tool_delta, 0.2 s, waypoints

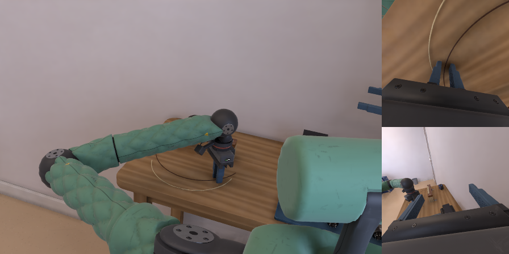R 589 468 1094, -81 7 58, 57 -12 81, 110. L 142 768 1041, 1 100 0, -33 1 95, 20. Camera 780, 3 49 87, 100 -7 0

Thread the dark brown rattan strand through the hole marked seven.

R500500500500500500500 L500499502500500499500
